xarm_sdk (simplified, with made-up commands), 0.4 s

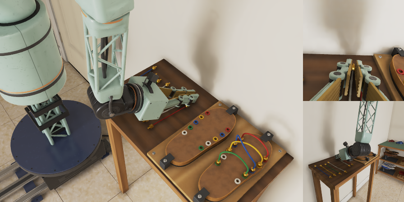R 355 -605 24, 88 -17 -45, -19 -98 0, 9. Base. Camera -177 -1022 760, 42 50 -75, 76 -65 0
arm.set_servo_cartesian([355.3, -605.5, 24.4, 179.8, -63.2, -10.5])
arm.set_gripper_position(46)
base.move(0.0, 0.0, 0.0)

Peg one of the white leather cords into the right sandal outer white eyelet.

arm.set_servo_cartesian([355.3, -605.5, 22.4, 180.5, -62.8, -11.5])
arm.set_gripper_position(21)
base.move(0.1, -0.1, 0.0)
